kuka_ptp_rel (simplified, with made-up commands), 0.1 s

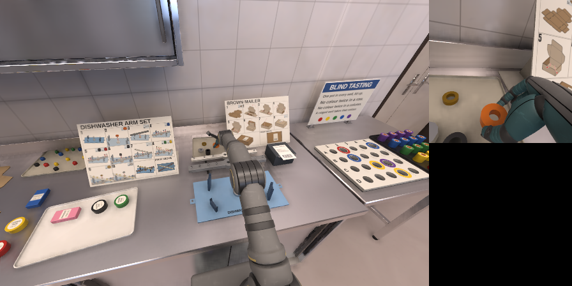R joints 1 54 -4 56 -2 23 51, 744 -17 54, 33 38 -87, 76 -65 1, 21, tips 13 15 104, 13 61 105, 6 37 57. Torso joints 523. Base. Camera 26 141 625, 78 -16 -61, -20 -98 0

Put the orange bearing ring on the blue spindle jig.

PTP_REL {A1 -0.24, A2 -3.78, A3 -0.18, A4 4.31, A5 -0.05, A6 -0.52, A7 -0.08}
GRIP(5.8)
